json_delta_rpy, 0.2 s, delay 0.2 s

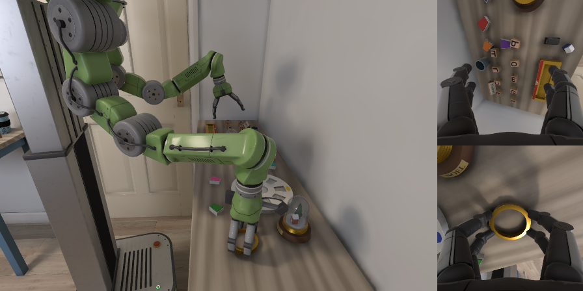R 403 -468 866, 0 0 -100, -56 -83 0, 57, tips 19 -37 146, 18 36 146, -18 37 146, -18 -37 146. L 568 196 1001, 31 0 -95, -93 22 -30, 126, tips 18 74 147, 18 -74 147, -18 -74 147, -18 74 147. Base. Camera 222 -845 1321, 25 87 -43, 96 -27 2

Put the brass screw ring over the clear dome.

{"right": {"position": {"x": 0.0, "y": -0.5, "z": 14.1}, "grip": 0.33}}
